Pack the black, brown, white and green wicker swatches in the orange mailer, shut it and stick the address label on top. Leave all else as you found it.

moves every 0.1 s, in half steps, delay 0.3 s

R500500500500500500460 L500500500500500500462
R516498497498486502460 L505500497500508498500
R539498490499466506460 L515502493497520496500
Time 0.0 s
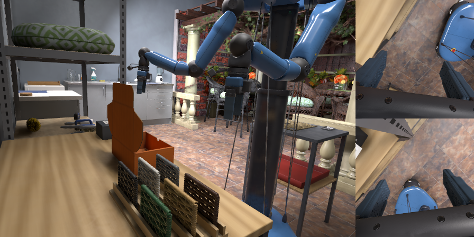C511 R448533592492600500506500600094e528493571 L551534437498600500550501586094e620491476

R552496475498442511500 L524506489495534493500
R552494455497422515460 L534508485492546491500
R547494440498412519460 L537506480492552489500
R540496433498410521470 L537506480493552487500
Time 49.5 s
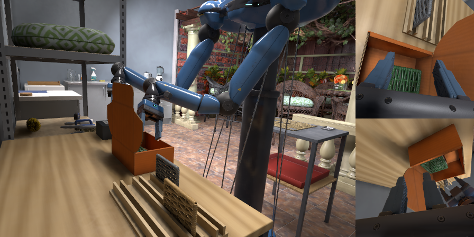C511 R436544501514575436598500520030e501528552 L482555441502574432424457451068e559531471

L522494465525520513500
L524492465525520515500
L524494465527522515500
L524494467527522513500
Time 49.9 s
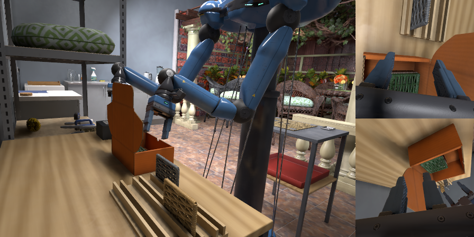C511 R436544500514575436598500520030e501528552 L486553434486584447421458455068e569534466

L524490467525520513500
L522490465527520515500
L520492465529518513500
L514490469531514510500
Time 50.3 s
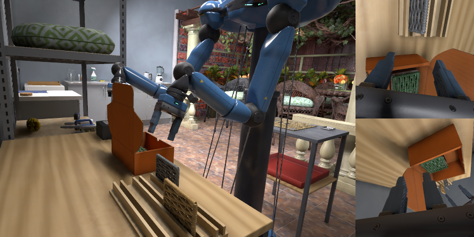C511 R436544500514575436598500520030e501528552 L491552426469590469419458460068e578536462

L508490470533510510500
L500490469534506507500
L492490471535502503500
L485492476537496501500
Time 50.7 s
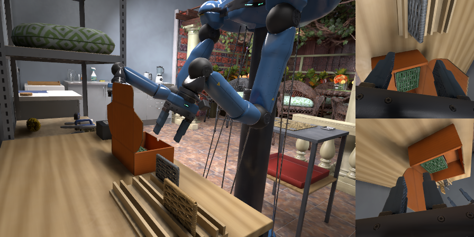C511 R436544500514575436598500520030e501528552 L496549418457590497418459461068e579536456

R498500498500498500500 L478492480536490499500
R487500488500492500500 L474490481534488495500
R477502478500484502500 L470490482533488493500
R470502471500480502500 L468492484533488493500
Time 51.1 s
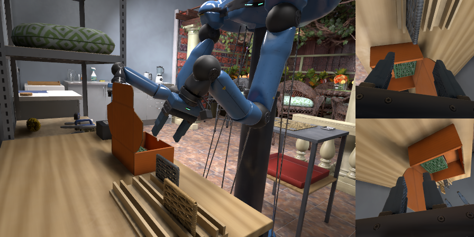C511 R436544500514575436598500520030e501528552 L494548413454587519418467452068e574534448

R467502470500480500500 L470494484533486493500
R470502473500480500500 L475494485529488494500
R475502476500482500500 L479492488524490495500
R485500487500490502500 L489494494514494497500
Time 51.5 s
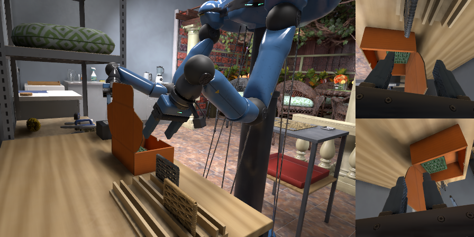C511 R431544495521575438595500532030e491522548 L487546408455580540423488437068e565527436

hold
R502498502500500500500
hold
R502500498500500500504 L498500502498500500466
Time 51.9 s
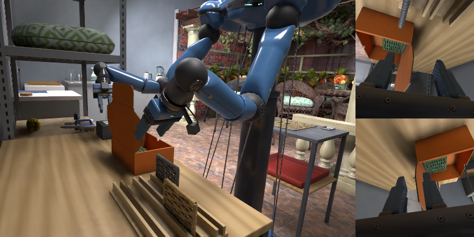C511 R426545491527576441591500542030e486517546 L483545406455575548427500432068e563525432

R507500486500498500500 L490498512498504500500
R517498474500494500500 L483498526500506500500
R522496469500492500500 L478496533500508500500
R522496469500492500500 L478496533500508500500
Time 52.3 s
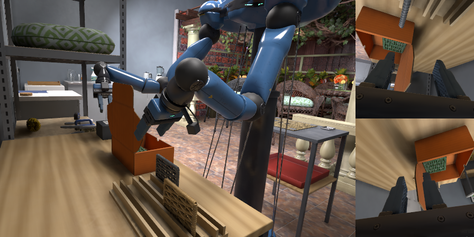C511 R426545491528576441591500542030e486517545 L483545407455575548427500432068e562525433

R522496469500492500500 L480496531500508500500
R519496472500494500500 L481496528500508500500
R511498484 L489498516
hold
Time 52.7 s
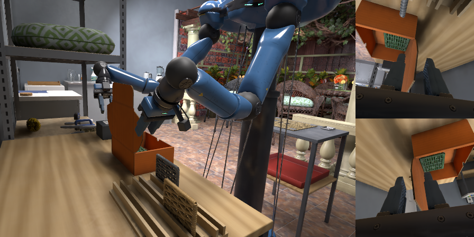C511 R430544485531576442588500547034e487517543 L478544413458575550423500436034e560524434

hold
R500498500
hold
hold
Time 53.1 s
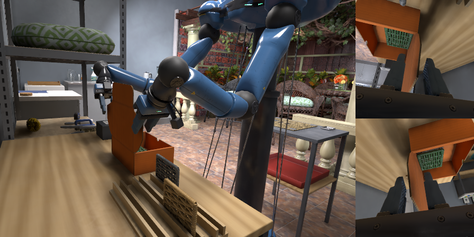C511 R433544481532576443587500549034e488517541 L476544416459575552421500439034e558524435

R500500500500500500472 L500498500500500500472
hold
hold
hold
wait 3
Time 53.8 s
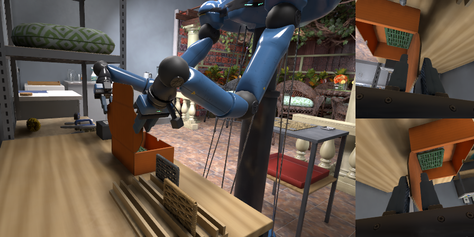C511 R433544481532576443587500549015e487517541 L476544416459575552421500439019e558524435

hold
R504498501500506500497 L503500504500494500497
R509498504500516500500 L505500507500482500500
R513498505500526500500 L508500511500472500500
R515500505500534500500 L511500512500468500500
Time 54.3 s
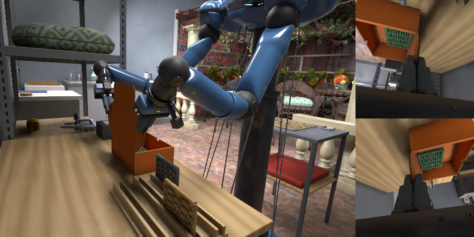C511 R433544481531576443588500548006e488518541 L476544416458575551422500437007e559524435

R517498503500536500500 L511500514500466500500
R516498501500536500500 L509500515500464500500
R516500499500536500500 L505500517500464500500
R516500499500536500500 L504500518500464500500
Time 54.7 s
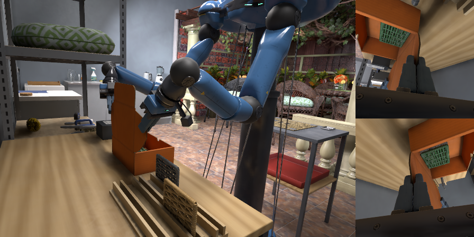C511 R435544482519576438596500529006e495523544 L478544418449575542436500423006e564528440

R518500496500534500500 L504500518500464500500
R518498496500534502500 L504500518500466500500
R519498494498536502500 L504500518500466502500
R517500495498536500500 L502500518500464502500
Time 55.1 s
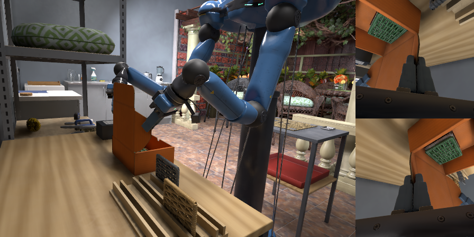C511 R438544483502576435600500502006e505529547 L480544421440576526460499408006e572533448

R517500495498534500500 L502502518500464502500
R517500495498534502500 L502502520500464502500
R517500493498536502500 L500502520498464502500
R517502493496536503500 L500504518499466504500
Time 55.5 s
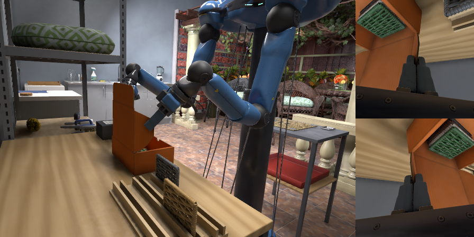C511 R442544482483575437597500475006e516534549 L481544424434575509486499401006e578536456

R519502492495534505500 L502504518499466504500
R519502492495534505500 L502506518499466504500
R517504493493534505500 L500506520498466509500
R517504495491534506500 L500508520496466511500
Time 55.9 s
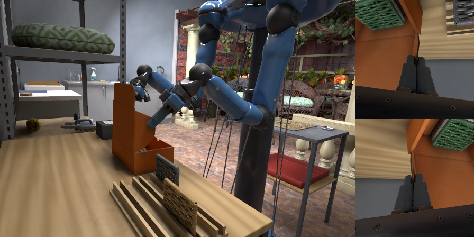C511 R445544481465574442587502450006e526537551 L481544428433573490513499401006e585538462

R519506494491532508500 L500508520496468511500
R519508494490532510500 L502510520496468513500
R520510496486530511500 L504512518495470515500
R520512498484526513500 L506516519494472520500
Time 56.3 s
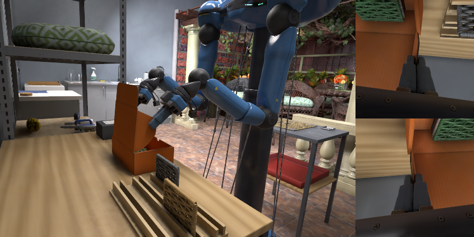C511 R450545480445568451568502427006e537538556 L482545432433567468541498409006e592538466

R520516500483522518500 L506518519490478522500
R519520502482518520500 L509522516489484525500
R518524507480510524500 L511526514487490527500
R516526509481504526500 L513528512484494530500
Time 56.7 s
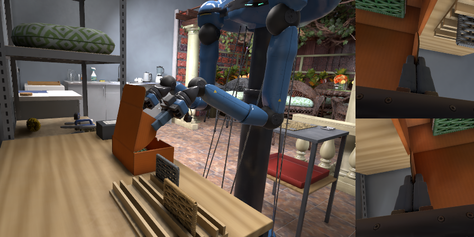C511 R454548480429555457551499414006e545538564 L483547436432555451560501420006e599538467

R514528509481502528500 L512530510481498528500
R512528508481500528500 L512530510481502526500
R511526506485498525500 L510528508482502524500
R509524504488498521500 L507526507486502521500
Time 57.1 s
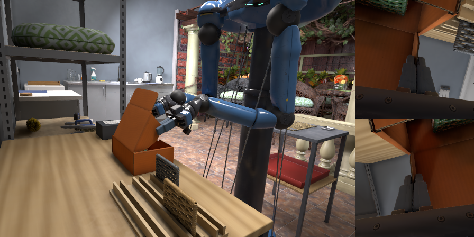C511 R458553482417532454547495412006e552537574 L486552439426532441563505423006e609538466

R507522505487498519500 L505524507487502519500
R507522503487498519500 L505524505487502519500
R506518501489500516500 L505520503487502517500
R504510501494500509500 L503512504
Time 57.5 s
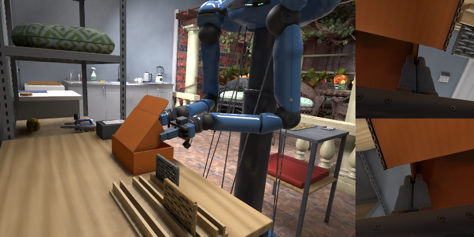C511 R460557483414514451549495413006e554536578 L488557440422514439562506422006e612537465

L500504502498500502500
hold
R500498500500500500500
hold
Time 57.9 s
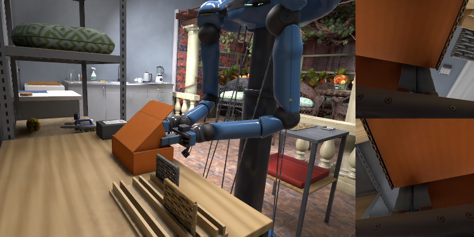C511 R461561484414502450550494414006e553536577 L489560441420501440560507421006e612537464

hold
hold
hold
hold
hold
L500500500500500500540
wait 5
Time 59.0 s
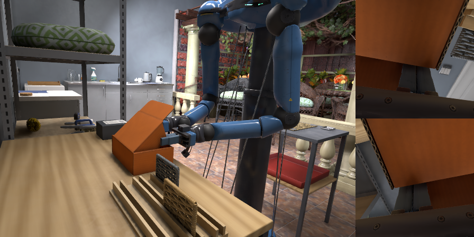C511 R461561484414503450550494414006e554536577 L489560441420501440560507421006e612537465

hold
hold
L507498505500500498500
L531496522496504493500
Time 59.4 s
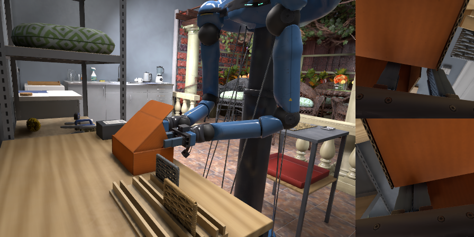C511 R461561484414503450550494414006e554536577 L489560441420501440560507421046e612537465

L550492537491510487500
L546482538488514482500
L533476532485516476500
L524474526482516473500
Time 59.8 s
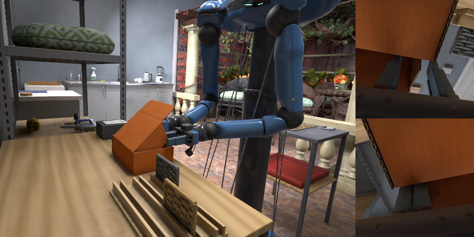C511 R461561484414503450550494414006e554536577 L495559445418504442558501418046e618536462

L517474523482516473500
L515472525482518473500
L515472525480518473500
L515472524480516473500
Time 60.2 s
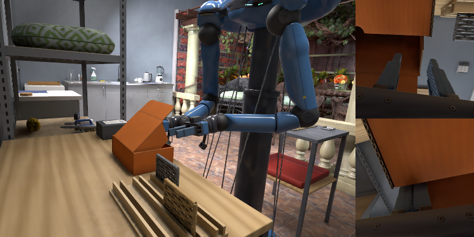C511 R461560484414502450550494414006e554536577 L501554452414514452545480413046e627532458

L515472522482516473500
L509470523482516473500
L503468524482516473500
L495466525482516473500
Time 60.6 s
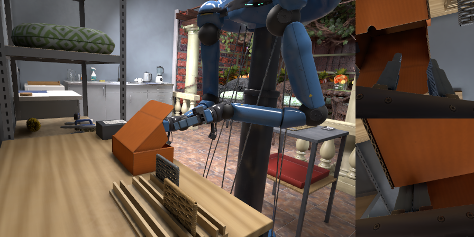C511 R461560484414502450550494414006e554536577 L505548457412526460528461412046e632530455

L487462527480516473500
L475456529480516471500
L465450529480514471500
L459448531482514471500
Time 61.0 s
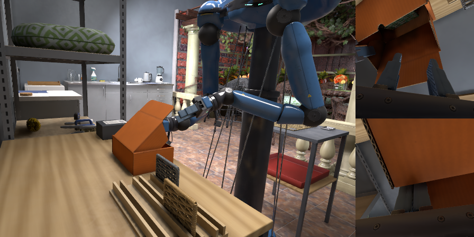C511 R461560484414502450550494414006e554536577 L504540463414539466507445417046e627532455

L457448531482514471500
L457448531480514473500
L457450529480514473500
L456458525482514471500
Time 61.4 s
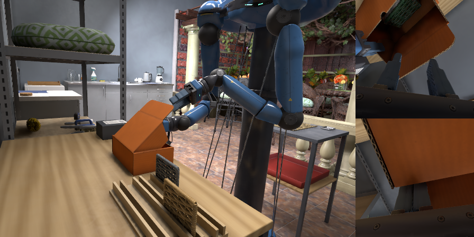C511 R461560484414502450550494414006e554536577 L495529470421553469485435426046e606538463

L456470517482514471500
L456490507482514471500
L455504497482514471500
L453516489482514473500
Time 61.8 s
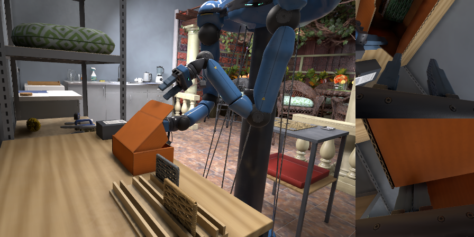C511 R461560484414502450550494414006e554536577 L487520475429563469466431437046e586538471

L457524488483514475500
L467532496486512480500
L479540506491508485500
L496546513496504493500
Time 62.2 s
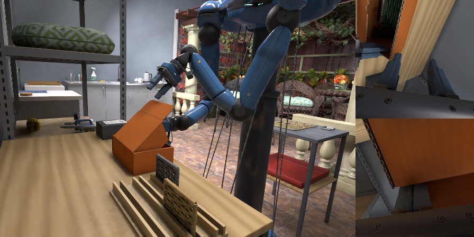C511 R461560484414502450550494414006e554536577 L477522474440573467445432451046e569534476

L510548518500502498500
R500498498 L515552515
L510558508
L500558500
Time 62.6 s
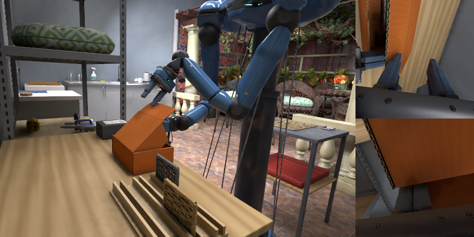C511 R461561484414502450550494414006e554536577 L473531476446576465436435458046e566533477

L493550497
L496532499
hold
R500496500
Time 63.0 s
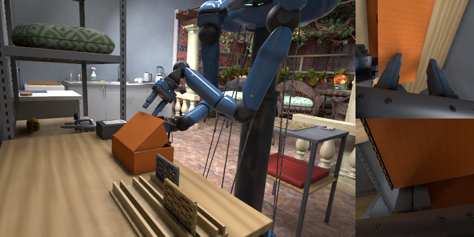C511 R461561484414502450550494414006e554536577 L474543477445576465436435459045e573535475

L502504500
R500498500498500500518
hold
hold
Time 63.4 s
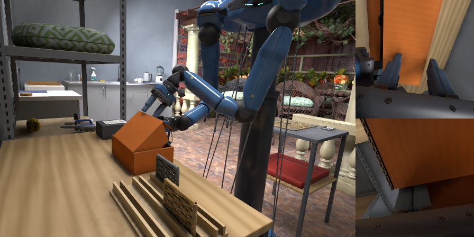C511 R461561484414503450550494414006e554536577 L474544477445576465436435459046e573535475

R502498500
hold
hold
R505502505
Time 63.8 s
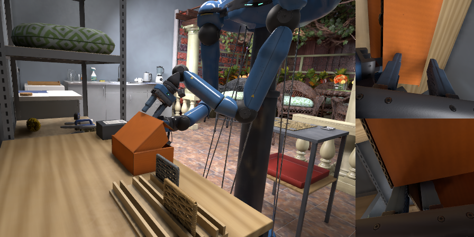C511 R461560484414502450550493414024e553536577 L474545477446576465436436459046e574535474

R527504525502500500500
R543504542505502495500
R524502546511504485500
R498500539516504476500
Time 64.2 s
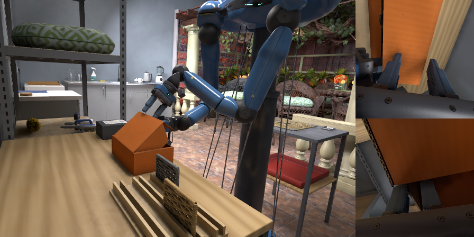C511 R462560485414502450550493414024e554536578 L474545477446577466436436458046e574535474

R484500532515504475500
R481500528516504476500
R481500528516502476500
R482500530517502474500
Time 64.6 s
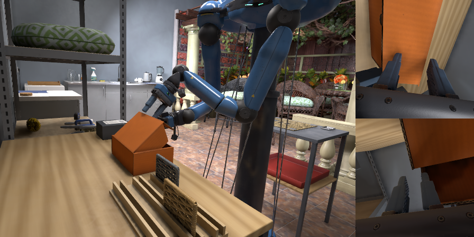C511 R466561494414518453547495412024e559533586 L474544477446576465436436459046e574535474

R482500530519500472500
R479502527521496471500
R477502517521490473500
R479502506520484478500
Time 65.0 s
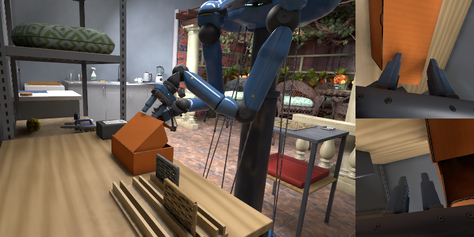C511 R461560502419542459545498411024e565533583 L474545477446577465436436458046e574535474

R479502496517476482500
R479502488514470487500
R482502481513466491500
R483502477511464494500
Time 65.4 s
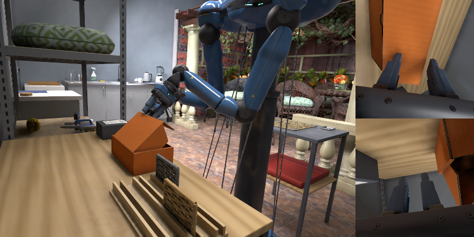C511 R456561504433561457555502417024e561536573 L474545477446577466436436458046e574535474

R483502477511464494500
R484502479509466494500
R484504479509466494500
R484504479509466494500
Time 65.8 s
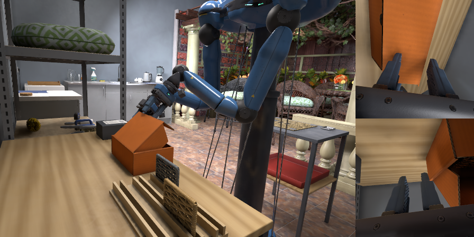C511 R452561499450568447575505434024e552538565 L474545477446577466436436458046e574535474

R482502479511466494500
R482502479511466494500
R481504477509466494500
R481504477507466493500
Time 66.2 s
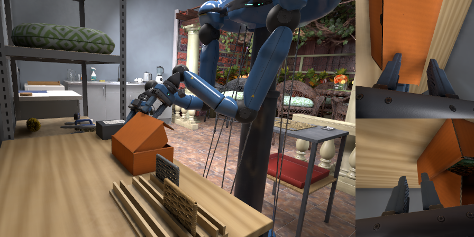C511 R449562495468574441590505457024e539538559 L474545477446577466436436458046e574535474

R477504476507464495500
R472504473505464495500
R467504468503466495500
R462504465502466498500
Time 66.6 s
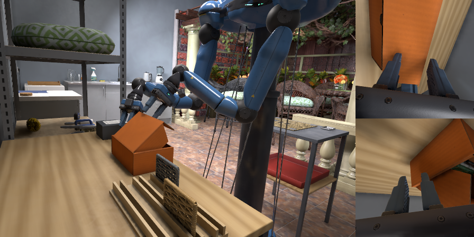C511 R445563490485578440598503479024e528537555 L474545477446577466436436458046e574535474

R457506460500464498500
R452508455498464498500
R453510450496464499500
R461512447494464499500
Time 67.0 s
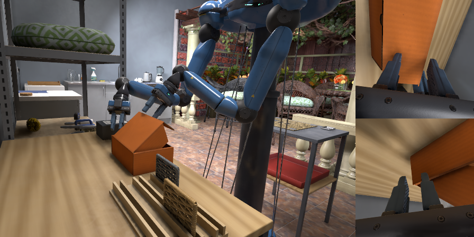C511 R437564483504580440600500507024e511532548 L474545477446577466436436458046e574535474

R482516442494466499500
R506522438496466499500
R530526437496468499500
R545528442496470499500
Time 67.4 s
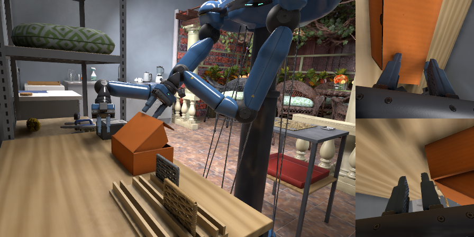C511 R428566471522577440594500534024e491519539 L474545477446577465436436458046e574535474

R546522464498480498500
R535510489500490498500
R518504500
hold
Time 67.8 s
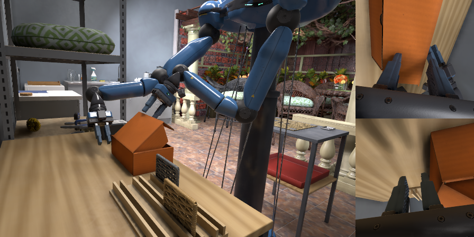C511 R436572458537575445583501556024e482507527 L474545477446577466436436458046e574535474

hold
hold
L493512495500498500500
L486522491
L482526489
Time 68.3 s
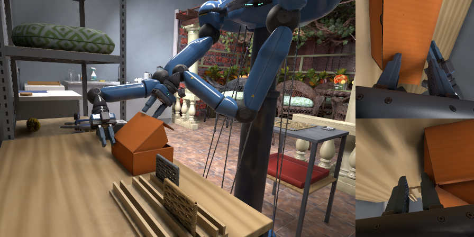C511 R439572458539574445582500558024e484509528 L474545477446577465436436458046e574535474

L482528489
L486530491
L493532493
L498534498
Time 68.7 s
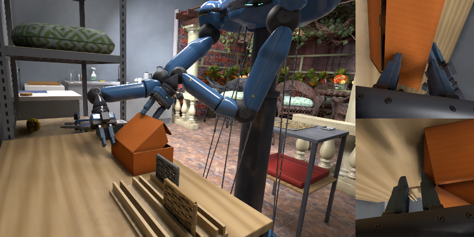C511 R439572458538574445582500558024e484509528 L472548475446577465436436458046e573535474

L502534502
L505532503
L505530503
L504522501
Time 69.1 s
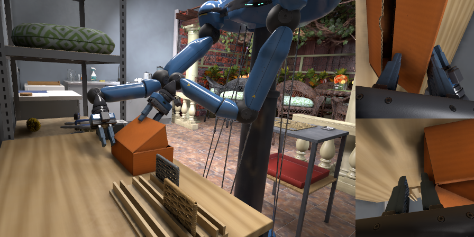C511 R439572458538574445582500558024e484509528 L471555475446577465436436458047e575536473

hold
L498504498500498500500
hold
hold
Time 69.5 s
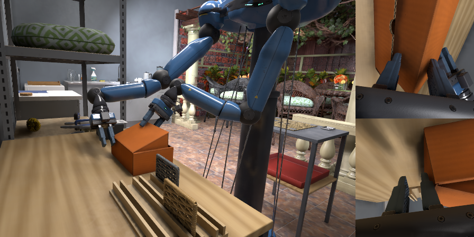C511 R439572458539574445582500558024e484509528 L472560476446576465436435458047e577536473

L504492501500500500515
L511484506
L518486511
R498496502 L521498514
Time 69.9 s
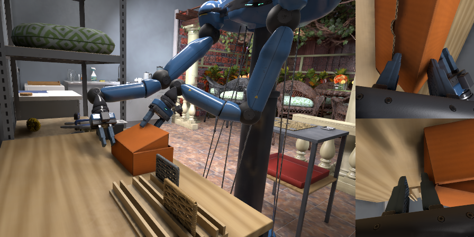C511 R439572458539574445582500558024e484509528 L472560476446576464436435458047e577536473

R482474512500508502500 L519522515
R466454523499514504500 L516546511
R472458544500512512500 L512550508
R485470560500510520500 L507546507
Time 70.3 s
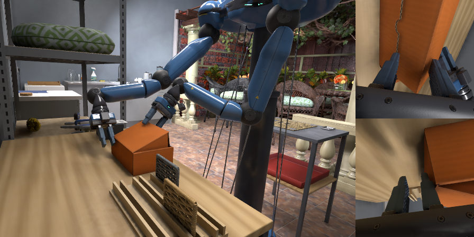C511 R438572458539574445582500558024e484509528 L476558478446576464436435458060e579537473

R495480575501510526500 L505538503
R498484584502510530500 L504528501
R501488567501508526500 L502518502
R502494532
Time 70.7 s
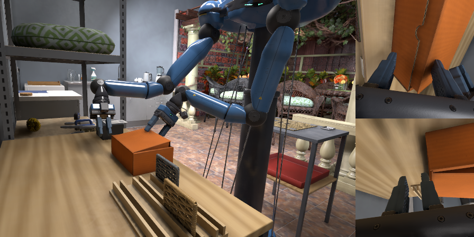C511 R433564467526577442586508550024e490517535 L478568479446576464437435458062e583537472

L500502500
hold
hold
hold
